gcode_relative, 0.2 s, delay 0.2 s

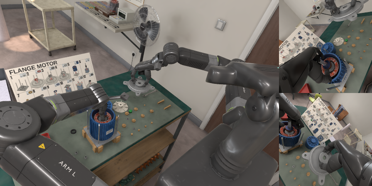R 500 -219 1131, 0 0 -100, 91 42 0, 37, tips 16 21 124, 24 72 125, 6 73 125, -10 42 56, -22 42 51. L 482 0 1046, -5 -9 -99, -86 50 0, 24, tips 16 -19 106, 17 -74 107, 6 -43 74, -10 -40 66, -22 -39 60. Base. Camera -4 337 1664, 52 -59 -62, -64 -75 17

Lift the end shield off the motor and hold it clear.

T1 G91 G1 X0.0 Y0.0 Z0.0 A0.0 B0.0 C0.0 S22.3
T2 G91 G1 X-0.3 Y-0.3 Z-0.5 A0.0 B0.0 C0.0 S23.5
T2 M100 (thumb) 0.5 -2.0 -0.3
T2 M100 (index) 0.4 2.0 0.0
